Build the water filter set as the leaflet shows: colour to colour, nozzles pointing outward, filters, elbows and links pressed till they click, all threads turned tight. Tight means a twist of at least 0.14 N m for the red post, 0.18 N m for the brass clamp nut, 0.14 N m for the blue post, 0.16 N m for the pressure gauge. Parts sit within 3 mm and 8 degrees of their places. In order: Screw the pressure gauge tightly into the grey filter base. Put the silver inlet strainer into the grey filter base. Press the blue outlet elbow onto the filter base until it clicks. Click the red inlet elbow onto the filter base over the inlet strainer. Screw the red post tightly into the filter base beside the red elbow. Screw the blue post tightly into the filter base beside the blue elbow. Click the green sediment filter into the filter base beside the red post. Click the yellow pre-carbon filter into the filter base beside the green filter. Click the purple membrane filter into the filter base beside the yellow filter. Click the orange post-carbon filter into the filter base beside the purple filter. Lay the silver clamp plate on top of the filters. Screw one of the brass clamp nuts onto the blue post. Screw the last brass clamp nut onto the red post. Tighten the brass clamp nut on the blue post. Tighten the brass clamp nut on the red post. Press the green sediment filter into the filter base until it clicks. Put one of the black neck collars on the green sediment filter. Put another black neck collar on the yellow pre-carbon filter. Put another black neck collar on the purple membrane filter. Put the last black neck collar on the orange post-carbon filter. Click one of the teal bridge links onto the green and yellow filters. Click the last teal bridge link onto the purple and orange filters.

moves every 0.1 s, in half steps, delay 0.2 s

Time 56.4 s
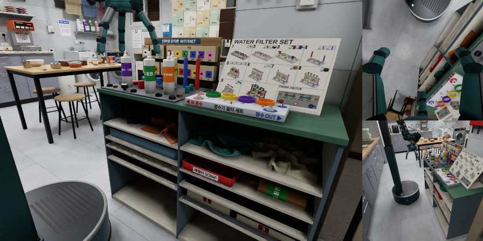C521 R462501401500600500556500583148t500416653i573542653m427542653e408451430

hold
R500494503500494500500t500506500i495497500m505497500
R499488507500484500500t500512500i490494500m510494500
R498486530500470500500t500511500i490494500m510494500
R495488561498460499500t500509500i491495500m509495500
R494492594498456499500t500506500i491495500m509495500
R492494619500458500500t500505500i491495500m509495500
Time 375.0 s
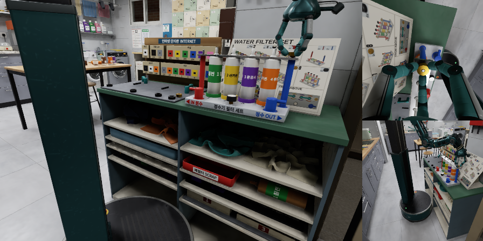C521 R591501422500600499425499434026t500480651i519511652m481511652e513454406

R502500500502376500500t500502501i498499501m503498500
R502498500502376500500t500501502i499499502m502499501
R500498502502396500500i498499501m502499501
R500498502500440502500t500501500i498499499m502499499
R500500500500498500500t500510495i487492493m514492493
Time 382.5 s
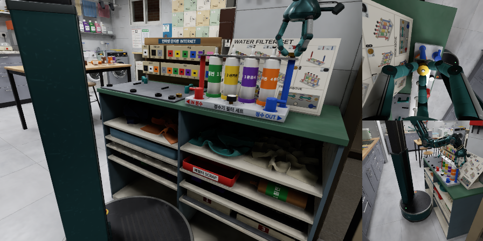C521 R591501422499600499425499434026t500480652i519511652m481511652e514454406

R502498500500376500500t500503501i498499501m504498500
R500498500500376500500t500503501i499499501m504498500
R500498502502394500500t500503500i498499501m504498500
R500498502502440500500m502499499
Rt500510495i488493494m514492493
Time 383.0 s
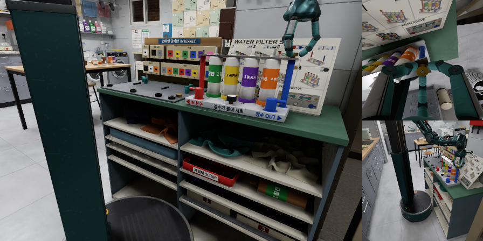C521 R591502422500600499527499404027t500479652i519511652m481511652e530441404

R502500498500498500500t500518491i478487487m524486485
Rt500520489i475486484m527484482
Rt500515493i481489489m521488488
R504498501498520500500t500517491i478487486m524486485
R504498499498566500500t500519489i475486483m527485482
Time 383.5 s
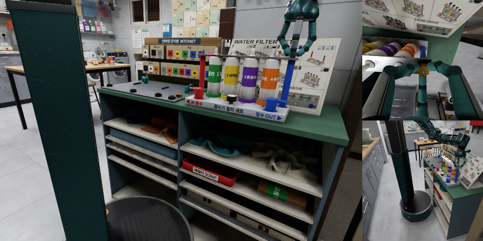C521 R591502422500600500551500414021t500483651i517510651m483510652e535435405

R504498499498604498500
R502498498500622498500
R502498498500626498500
R502498498500626498500
R500498500500624498500t500512494i484491491m517490490
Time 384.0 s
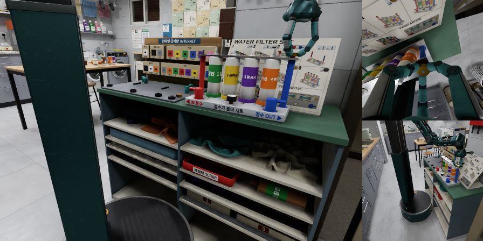C521 R591502422499600499492499400020t500483651i516510651m483510652e524446404

R498498500500624498500t500502499i497498499m503498499
R500498500500592498500t500499500i501500500m499500500
R500498502500510498500t500499500i501501500m499501500
R498500502500438500500t500498500i501501500m499501500
R498502500500406500500t500498500i501501500m498501500
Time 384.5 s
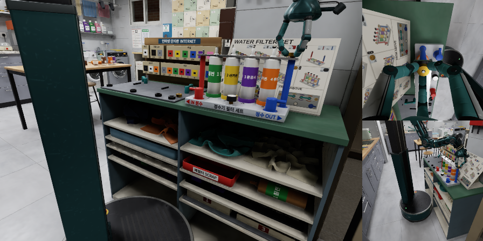C521 R592501422500600500409500457023t500482651i518510652m482510652e511455408

R502500498500402500500t500497499i501501499
R502500500500402500500t500498500
R500500502500416500500m498501500
R500500500502452500500t500497501i501501501
hold
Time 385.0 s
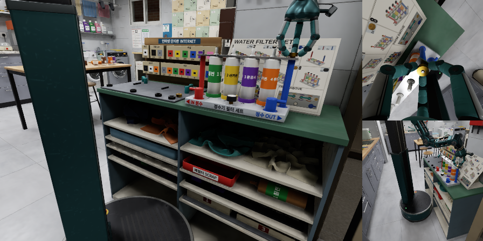C521 R592501422500600499460499408029t500478651i520512651m480512652e519450405

Rt500497501i502501501m499501500
hold
hold
Rt500499500
R500500502
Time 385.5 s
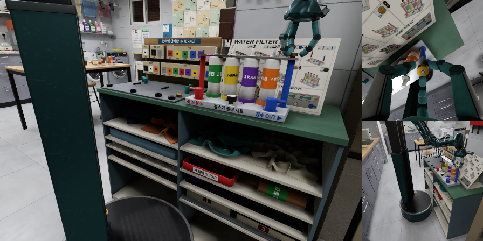C521 R592501422500600500481500402035t500475652i522513652m478513652e522448404

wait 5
R498502498
hold
hold
R500500500
hold
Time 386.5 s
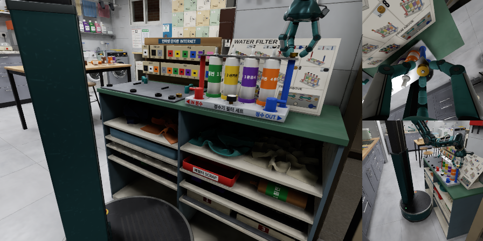C521 R591502422500600500480500402035t500474652i522513652m478513652e522448404

R500500500498498500500
R500500500498468500500
R500500500500428500500i499500500m501499500
R500500500500404502500t500504500i496498500m504498500
R502500500500402502500
R502498502502432500500m504498500
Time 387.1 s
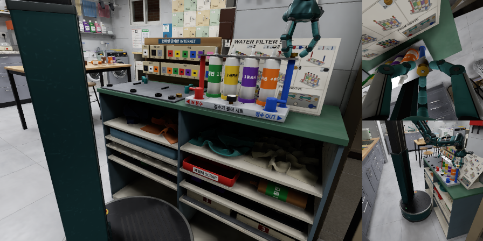C521 R591502422500600499505499400035t500474652i522513652m478513652e526445404

R500498502502474500500t500504500i497498500m503498500
R498500500500534500500t500503499i496497498m505497498
R500500498498588500500t500510496i486492493m515491492
R498500498500616500500t500517491i479488486m523486485
R500498500500624500500t500521489i475486483m526485482
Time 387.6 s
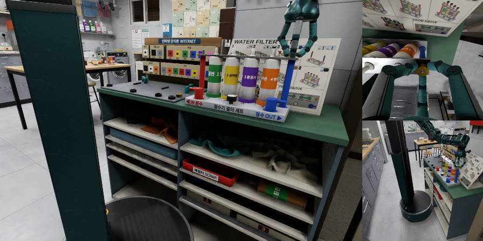C521 R591502422500600500542500409025t500479652i517510652m481511653e533437405

R500498500500624498500t500520489
R498498502500624498500t500516491i480488487m522487486
R498496502500624498500t500507497i491495496m510494495
R498496502500618498500t500499500i501500500m500500501
R500498502498544498500t500499500m499501500
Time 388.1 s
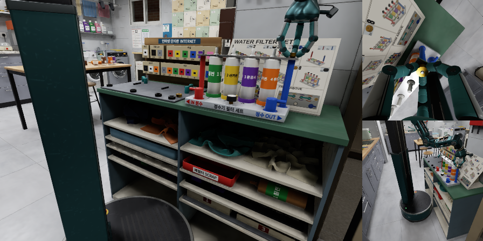C521 R591502422499600500440499420020t500481651i515509650m483510651e516452405

R500498502498450500500t500498500i501501500m499501500
R498500500500392502500t500498500i501500499m498501499
R502500498502376500500t500498500
R502500498502376500500i501500499
R502500500500376500500t500499501i503502501m500500501
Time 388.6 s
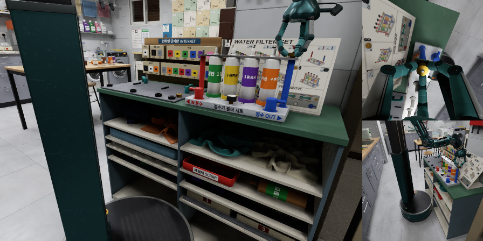C521 R591502422499600499433499426026t500478651i518511651m481511652e514453406

R502500502500376500500t500502501m502499501
R502498502502380500500t500503501i503502502
R500498502502416500500t500504500i502501501m503498500
R500498500502466500500t500507497i491495497m509495496
R500500498500532500500t500514493i480488490m520489489
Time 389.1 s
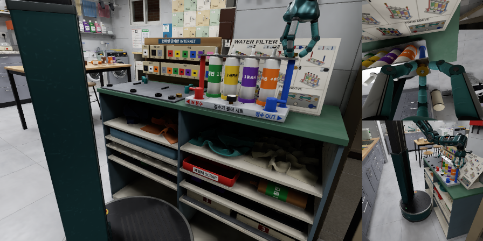C521 R591502422500600499537499407029t500478652i521512652m481511652e532439404

R502500498498588500500m519489489
R500500498498618500500t500513494i486492493
R500498500500622498500t500515493i484491491m521488488
R500498500502598498500t500517491i481489489m523486485
R500498500500566498500t500519490i478487486m525485483
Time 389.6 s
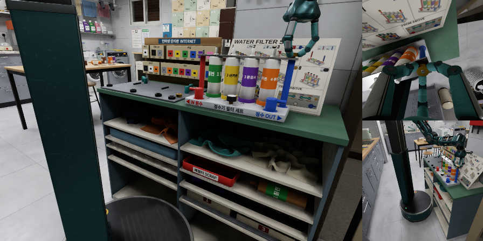C521 R591502422499600499502499400021t500481651i516509650m484510652e526444404

R500498500500548500500m525485483
R500498500500542500500t500513494i485491492m519489489
R500498500500540498500
R500498500498542498500t500511495i487492493m516490491
R498498500498568500500t500505498i494497498m507496497
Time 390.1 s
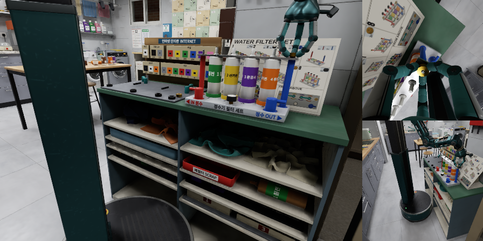C521 R591502422499600500443500418021t500482651i516509650m484509652e516452405

R498498500500594500500t500500499i499500500m499500500
R500498500500546500500t500499500i501500500
R500500500500466500500t500499499i501501499m499501499
R498502500500416502500t500498500i502501499m499501499
R500500500500404500500t500497500i502501500m498501500
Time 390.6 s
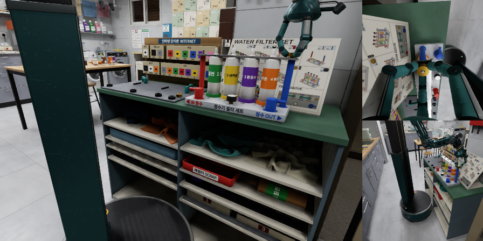C521 R591502422500600500409500458025t500480651i518510651m482510652e511455408

R502500500502402500500i502501500m498501500
R502500500502404500500t500499500
R500498500502434500500t500499500i501501500m498501500
R500498500t500498500i501501501m498501500
R500500500500496500500t500498501i502501502m498501501
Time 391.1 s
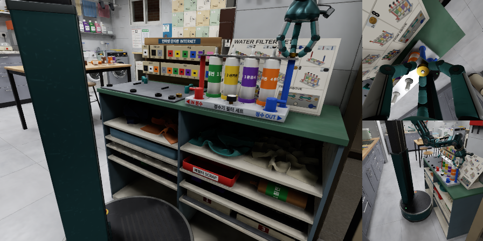C521 R591502422500600500469499405030t500477651i520512651m480512652e520449404

Rt500498501
hold
R500500500500500500500
hold
hold
hold
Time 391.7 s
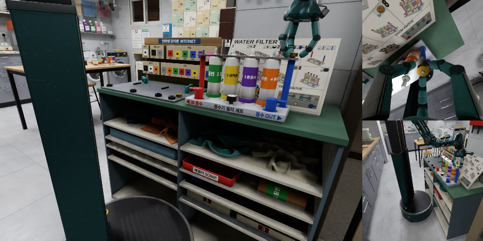C521 R591502422500600500480500402035t500474652i522513653m478513653e522448404

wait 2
R498500500500498500500t500496500i504502500m496502500
R498500500500494500500t500490500i509505500m491505500
R498500498500494500500t500489500i509505500m491505500
R498500498500494500500
R498500500t500497500i503502500m497502500
R498500500
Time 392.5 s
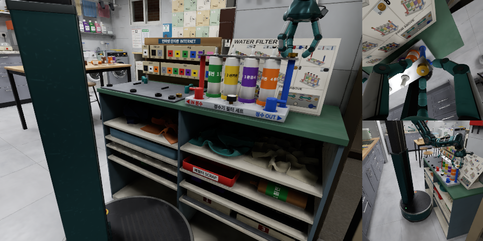C521 R591502422500600500484500401054t500464652i530517653m470517653e522448404

R498508500
R498516500
R498518500
R500514500
hold
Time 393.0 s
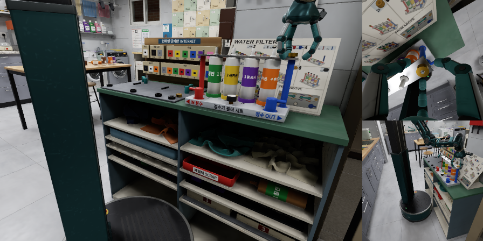C521 R590504422500600500485500401058t500463652i532519653m468519653e522448404

hold
hold
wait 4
R493500505
R489500508
R489500508
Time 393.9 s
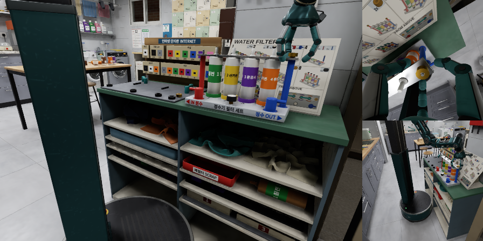C521 R591505422500600500485500401058t500463652i532519653m468519653e522448404

R493500505
R496500501
R498500500
hold
R500500498
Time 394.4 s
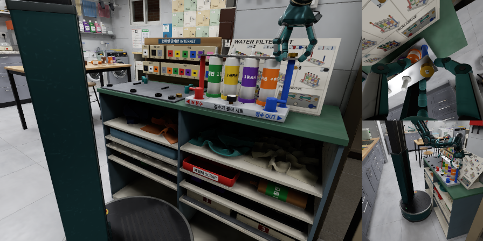C521 R588505423500600500485500401058t500463652i532519653m468519653e520449404

R507500495
R513500492
R513500492
hold
hold
